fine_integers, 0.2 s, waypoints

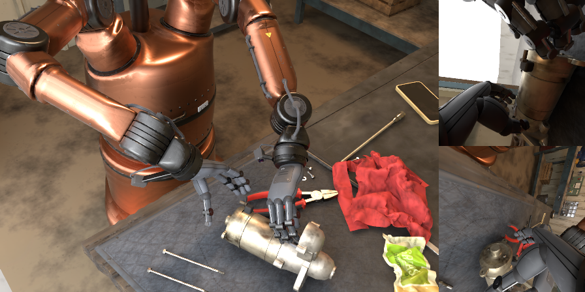R 617 -213 73, 66 4 -75, -33 91 -24, 81, tips 13 -20 98, 18 97 100, 3 98 101, -10 99 97. L 731 -156 74, 60 -11 -79, -31 88 -35, 45, tips 12 -10 104, 18 -68 105, 3 -68 105, -10 -69 102. Camera 1033 -567 750, -56 46 -69, 63 78 0
61656,-21291,7272,-5170,23612,-1399,8060,1251,-1957,9846,1755,9748,9952,336,9781,10080,-1001,9871,9740,73077,-15634,7419,-5480,24549,-3293,4500,1242,-1048,10437,1770,-6818,10527,338,-6797,10530,-1044,-6871,10242

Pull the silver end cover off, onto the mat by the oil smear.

62665,-20839,6272,-5162,23607,-1405,8060,1251,-2457,9546,1754,9648,10052,336,9681,10180,-1007,9736,9819,73383,-15902,6619,-5469,24619,-3323,4535,1251,-1024,10438,1771,-6849,10528,336,-6766,10527,-1047,-6852,10240
